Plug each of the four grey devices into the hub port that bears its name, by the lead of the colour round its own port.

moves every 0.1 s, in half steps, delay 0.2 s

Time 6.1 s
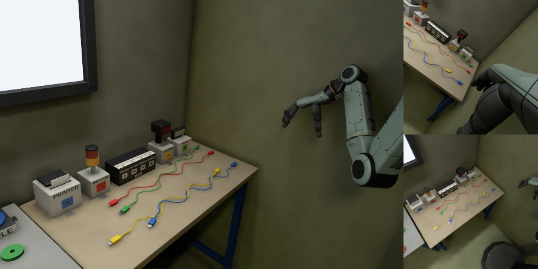C523 R610596512500600500419500559115t519487648i527625649m505626650r484626645e639595433

hold
Rm500498500
Ri497500500m500477498r500488501
Ri495500500m501448482r500451492
Ri493500499m502436455r502430465
Rm502454450r503440438
Rm502480464r504472445
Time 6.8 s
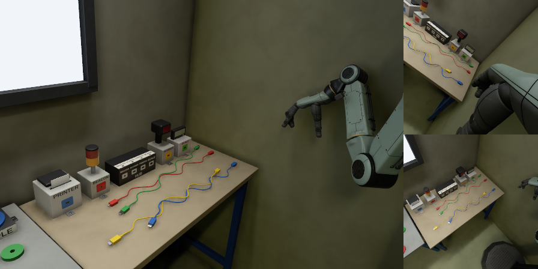C523 R610596512500600500419500559099t519487648i523624649m506585640r483592643e639595433

Rm501495486
Rm500498492r500500491
Ri500501500m500500494
R484494498498504504500t500503501i500497500
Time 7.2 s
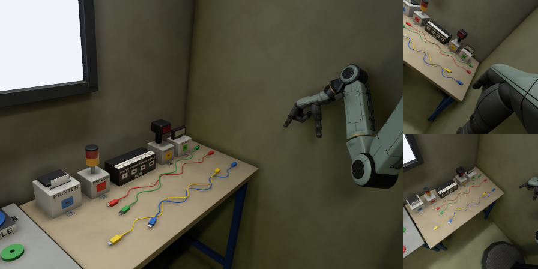C523 R610596512500600500419500559080t520487647i520621650m508553595r487548581e639595433

R463484495494508509500t500507501i500494500
R440476492490514514500t500510501i500491500
R419470489488518518500t500511500i500490500
R409466488486520519500t500510500i500490500
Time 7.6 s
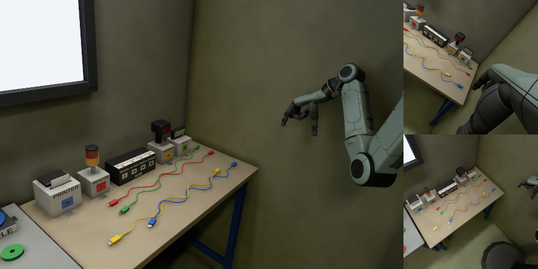C523 R604594511495600497422498562073t520492649i520616650m508553589r487548580e638595434

R409464488485520521500t500510500i500489500
R410464487485520521500t500511500i500489500
R410464487485520521500t500511500i500489500
R409464485485522521500t500511500i500490500
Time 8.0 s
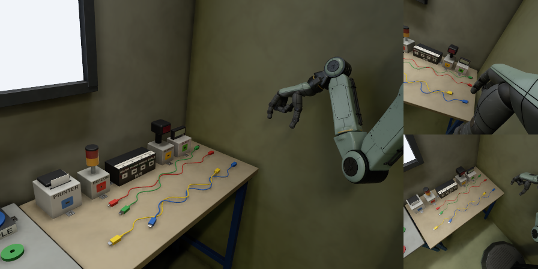C523 R584586508480597488433496574053t520505649i520602650m508553589r487548580e633594436

R409466485485522521500t500510500i500489500
R409466485485520521500t500510500i500489500
R410466487486520523500t500510500i500489500
R423470488489518519500t500510500i500495500
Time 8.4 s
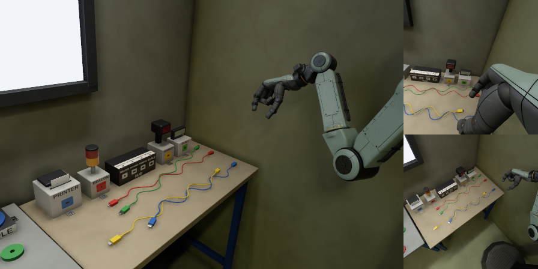C523 R562578504463591481447495584033t520518649i520589650m508553589r487548580e626593438

R441478490490514514500t500510500i500496500
R465486494494508509500t500502499i500494499r500500499
R489494498499504506500t501510498i502485497m500500497r500500497
R500500500t500501500i500499500m500500501r500501500
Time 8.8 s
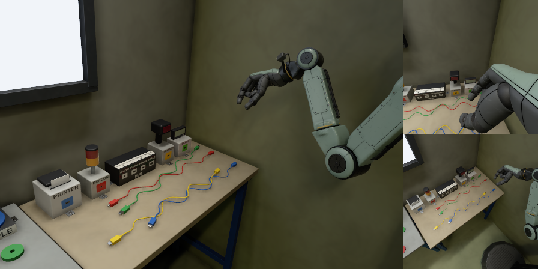C523 R546572502450584479458497591017t520530649i520581650m508553589r487548580e620592439

Rt500502500i500501500m500500501
Rt499498501i499508501r500500501
B503500503
B511500512
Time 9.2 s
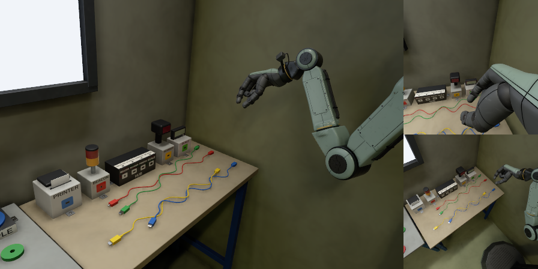C523 R546572502448583480459497591012t520533648i521576649m508553590r487549580e620592438

B522500525
B532501537
R489504502 B541502546
B548502552
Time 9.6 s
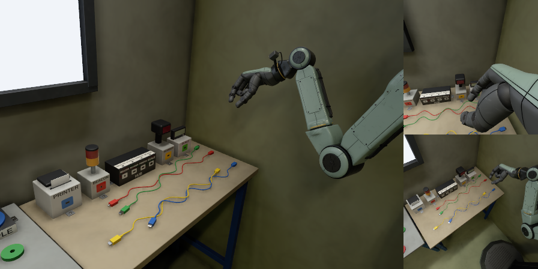C523 R536571500449583477454496589014t519532649i521579650m508553590r487548579e614592439

B551503556
B552503559
B552503557
R499500498 B550502553
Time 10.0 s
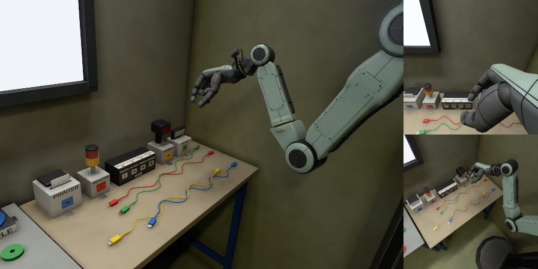C523 R499572489454583468440497580014t519533649i521579650m508553590r487548579e590592443

B545502548
B538502542
B529501533
B518501519
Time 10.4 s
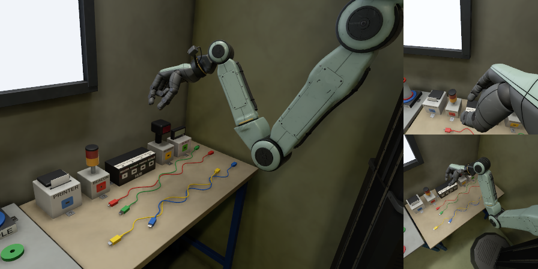C523 R467572474460583462428497569014t519533649i521579650m508553590r487548579e563592442

R508496501 B508500508
R508496503
hold
hold
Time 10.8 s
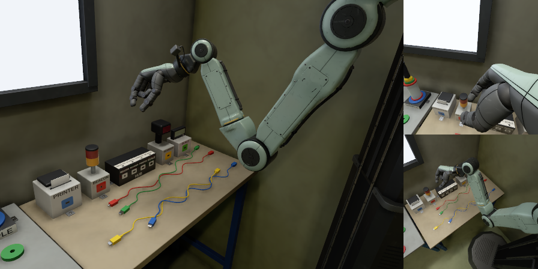C523 R458572468462583460424497565014t519533649i521579650m508553590r487548579e552592441

hold
hold
hold
hold
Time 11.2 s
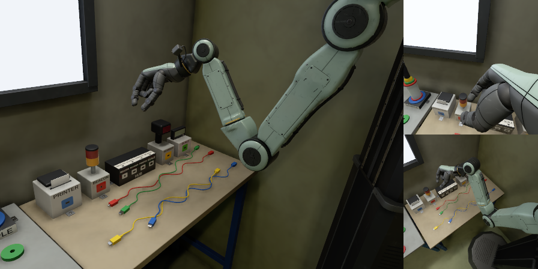C523 R458572468462583460424497565014t519533649i521579650m508553590r487548579e553592441

hold
R500504500
R498512500e500512500
R500520500e498522500
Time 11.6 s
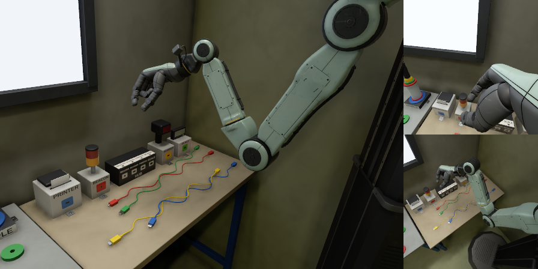C523 R458572468461583460424497565014t519533649i521579650m508553590r487548579e553592441

R500528500e498530500
R500536500e500536500
R500544500e502542498
R500550500e505544495
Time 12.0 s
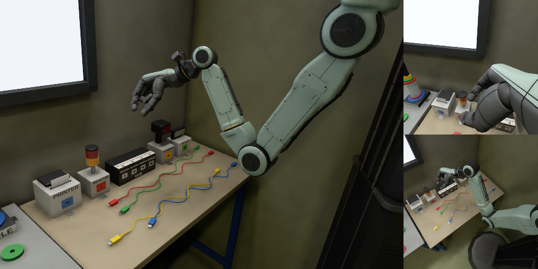C523 R458577468462583460424497565014t519533649i521579650m508553590r487548579e553596441

R500548500e506542497
R500540500e502540500
R500538500e500540500
R500540500e500540500
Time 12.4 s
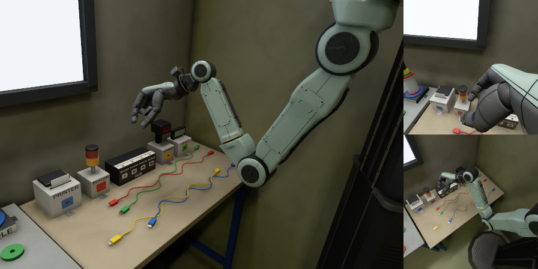C523 R458588468462583460424497565014t519533649i521579650m508553590r487548579e554605440

R500540500e500540500
R500538500e500540500
R500540500e500540500
R500538500e500540500
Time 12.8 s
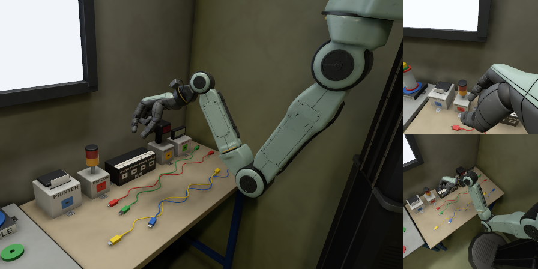C523 R458597468462583460424497565014t519533649i521579650m508553590r487548579e554614440

R500538500e498540500
R500540500e500540500
R500540500e500540500
R500540500e500540500
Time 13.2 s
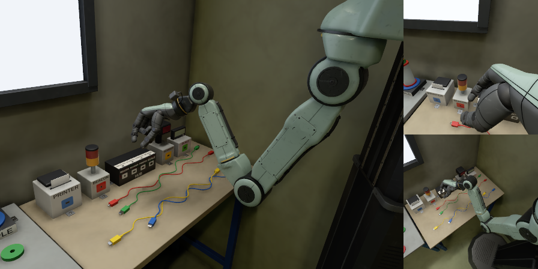C523 R458606468462583460424497565014t519533649i521579650m508553590r487548579e554623440

R500538500e500540500
R500538498e500540500
R500540498e500540500
R500538500e500540500
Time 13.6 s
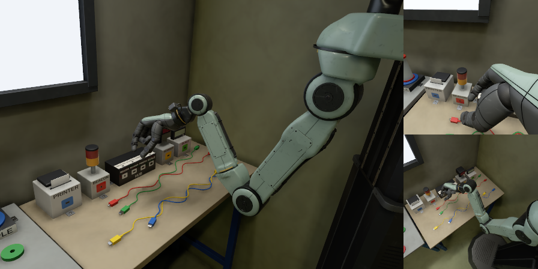C523 R458615468461583460424497565014t519533649i521579650m508553590r487548579e554632440

R500536500e500538500
R502536500e500538500
R502540500e500540500
R500542500e500542500
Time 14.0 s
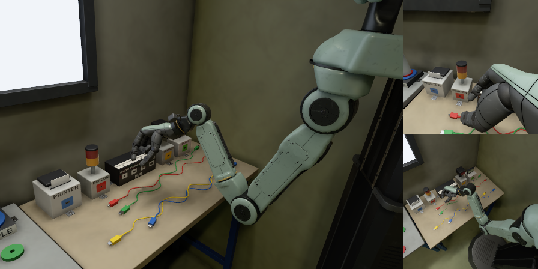C523 R458623468461583460424497565014t519533649i521579650m508553590r487548579e554641440

R498542500e500542500
R500538500e498540500
R500536500e498538502
R500532500e496536503
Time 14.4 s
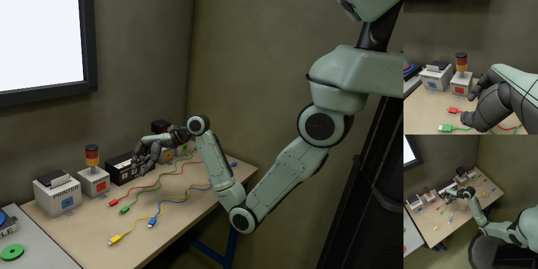C523 R458633468462583460424497565014t519533649i521579650m508553590r487548579e554650440

R500524500e493532505
R500514500e495520505
R500506500
hold
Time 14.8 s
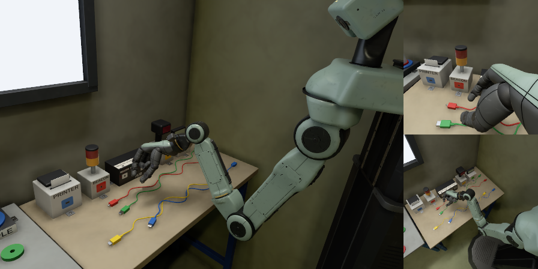C523 R458639468462583460424497565014t519533649i521579650m508553590r487548579e553658441

hold
hold
R487522508495500505500
R472544514487500510500
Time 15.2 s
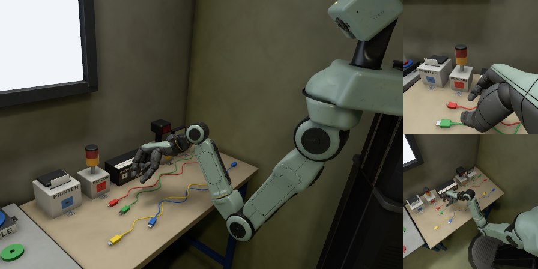C523 R458639468462583460424497565014t519533649i521579650m508553590r487548579e553659441

R460564520480500515500
R455574523478500517500
R461566522480502515500
R472548516486502512500
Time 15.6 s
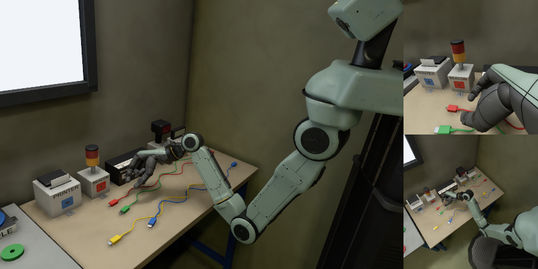C523 R451649471456575451424498565014t519533649i521579650m508553590r487548579e556661440

R485526508493502507500
hold
hold
hold
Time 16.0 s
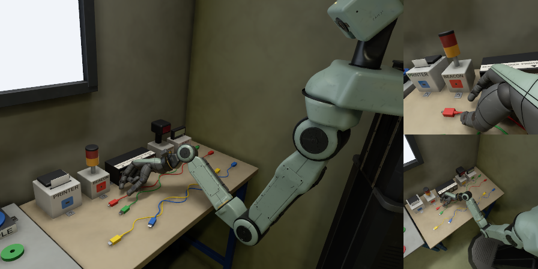C523 R446658473451567444425499566014t519533649i521579650m508553590r487548579e559661439

R490506485500498500500
R479512469500494500500
R474516461500494500500
R474516461500494500500
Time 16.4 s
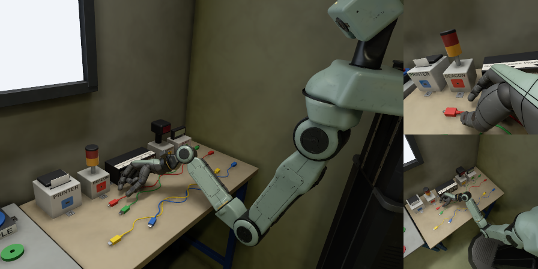C523 R444658471451567444424499565014t519533649i521579650m508553590r487548579e559661439

R479516469
R485516480t500503500
R492512489t500506500i500497501
R499508496
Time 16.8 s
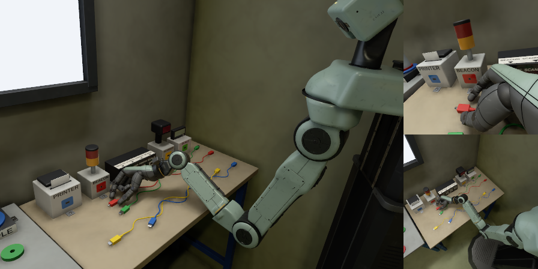C523 R439662463453567442422499562014t520533649i521579650m508553590r487548579e557662437

R500508500t498505500i500496500
Rt498505500i501494500
Ri501494500
R500506500t497506500i500494500
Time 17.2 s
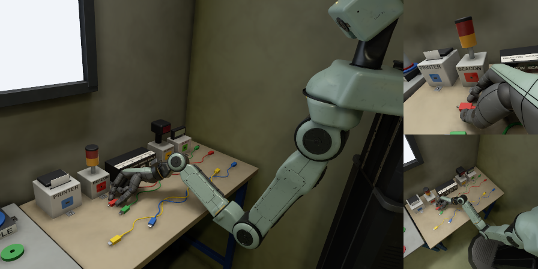C523 R439662463453566442422499562008t522538649i521576650m508553590r487548579e558662436

R500504500t497505498i500496498
R500500500t498511496i501490496m500500497r500500498
R500492500t499518494i503484494m500500496r500500496
R500482500t500519494i503483494
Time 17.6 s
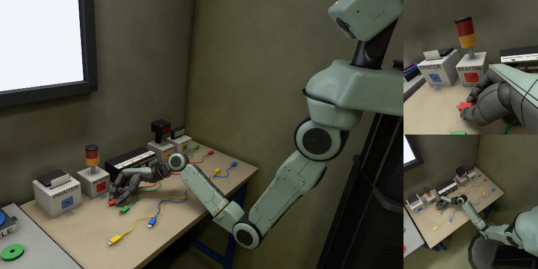C523 R439662463453567442422499562004t522539649i521573650m508553590r487548579e558662436

R500474500t501512496i502488496m500500496r500500496
R500476500t500507498i501492498m500500496r500500497
R500486500m500500496r500500497
Rm500500496r500501497
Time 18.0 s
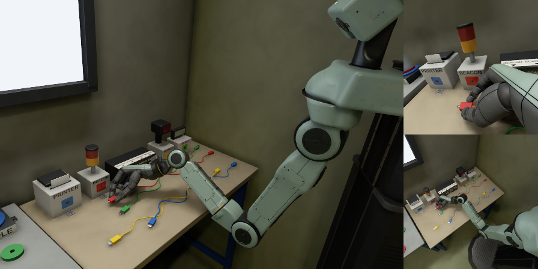C523 R439658463453567442422499562003t521541649i521572650m508553584r487548574e556661437

Rt501508498m500500496r500501497
hold
R500498500m500500497r500501497
R502494498500508500500
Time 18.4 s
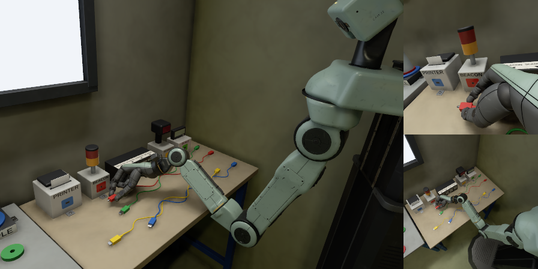C523 R439657463453567442422499562004t521540649i521573650m508553579r487549571e556661437

R505490495500520500500i501492498m500501497r500501498
R507488491500528500500r499502499
R507486491502534500500t501509497i501491497
R505484491502536500500t502511497i502490497
